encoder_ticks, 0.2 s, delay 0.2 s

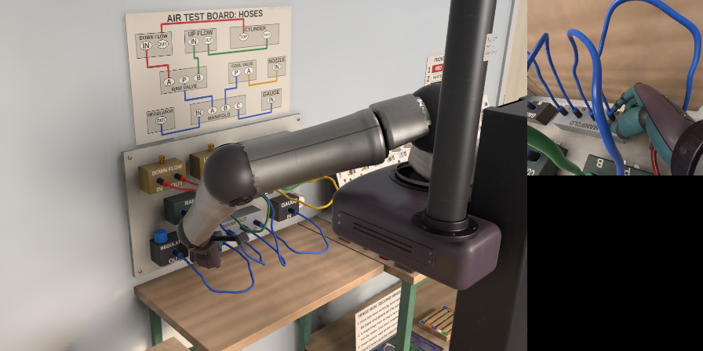R joints -57 103 -52 71 14 21 -83, 625 50 946, 68 -73 -7, -4 6 -100, 9, tips 16 30 125, 16 64 126, 7 44 69, -10 40 61, -22 40 55. Torso joints 965. Base. Camera -405 790 1604, 71 -61 -35, -66 -75 0
1394,3224,1455,2854,2210,2287,1103,9,16,30,125,16,64,126,7,44,69,-10,40,61,-22,40,55,965,0,0,2048

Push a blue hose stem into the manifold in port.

1382,3206,1477,2923,2216,2178,1098,9,16,30,124,16,64,126,6,44,72,-10,40,64,-21,39,59,965,0,0,2048
